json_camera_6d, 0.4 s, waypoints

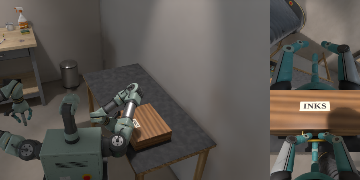R -87 265 1652, 63 42 65, 3 82 -57, 19, tips 0 -17 146, 15 10 146, -15 8 146. L -668 186 1467, -3 83 56, -100 -2 -1, 42, tips 0 29 147, 25 -15 147, -25 -14 147. Base. Camera 1217, 3 -83 -56
{"right": {"position": [-0.087, 0.265, 1.652], "rotation": [0.774, -0.379, -0.507, 0.034, 0.824, -0.565], "gripper": 0.019, "thumb": [0.000, -0.017, 0.146], "index": [0.015, 0.010, 0.146], "middle": [-0.015, 0.008, 0.146]}, "left": {"position": [-0.668, 0.186, 1.467], "rotation": [-0.003, 0.560, -0.829, -1.000, -0.023, -0.012], "gripper": 0.042, "thumb": [0.000, 0.029, 0.147], "index": [0.025, -0.015, 0.147], "middle": [-0.025, -0.014, 0.147]}, "base": [0.000, 0.000, 0.000]}

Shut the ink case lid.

{"right": {"position": [-0.107, 0.250, 1.629], "rotation": [0.774, -0.391, -0.498, 0.044, 0.818, -0.573], "gripper": 0.009, "thumb": [0.000, -0.013, 0.145], "index": [0.009, 0.005, 0.143], "middle": [-0.007, 0.004, 0.143]}, "left": {"position": [-0.667, 0.186, 1.467], "rotation": [-0.003, 0.559, -0.829, -1.000, -0.023, -0.012], "gripper": 0.042, "thumb": [0.000, 0.028, 0.147], "index": [0.025, -0.015, 0.147], "middle": [-0.025, -0.014, 0.147]}, "base": [0.000, 0.000, 0.000]}
